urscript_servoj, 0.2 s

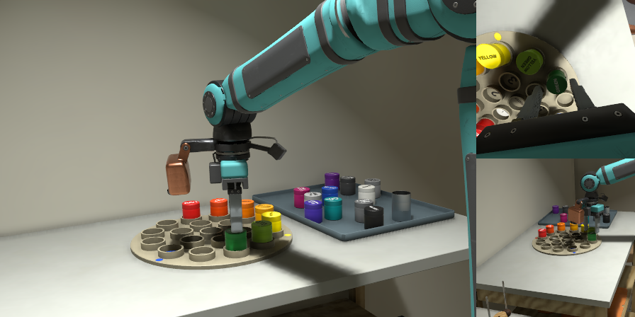R joints -8 0 109 0 71 -61, 632 79 72, 0 0 -100, -93 36 0, 52. Camera -281 459 362, 91 -39 -17, -40 -92 -5
servoj([-0.1369, -0.0068, 1.9108, 0.0017, 1.2364, -1.0699])
rq_move(134)

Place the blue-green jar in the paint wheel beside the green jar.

servoj([-0.0765, -0.0049, 1.8332, 0.0014, 1.3137, -1.1302])
rq_move(116)
